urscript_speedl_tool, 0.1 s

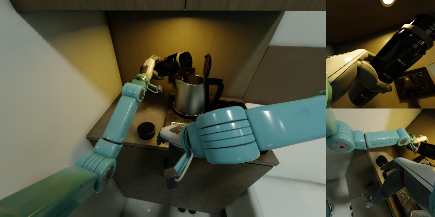R 18 335 190, -5 100 -4, -46 2 89, 96, tips 15 -11 123, 21 104 125, 4 104 126. L -11 234 597, 53 40 75, 14 83 -54, 70, tips 13 -4 124, 21 -89 125, 4 -90 125. Camera 430, 0 63 77, 100 0 0

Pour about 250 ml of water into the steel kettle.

speedl(in_tool([0.000, 0.000, 0.000, 0.00, 0.00, 0.00]), a=5) # right
rq_move(0) # right
set_thumb([0.000, 0.000, 0.000]) # right
set_index([0.000, 0.000, 0.000]) # right
set_middle([0.000, 0.000, 0.000]) # right
speedl(in_tool([0.000, 0.000, 0.000, 0.00, 0.00, 0.00]), a=5) # left
rq_move(109) # left
set_thumb([0.000, 0.000, 0.000]) # left
set_index([0.000, 0.000, 0.000]) # left
set_middle([0.000, 0.000, 0.000]) # left
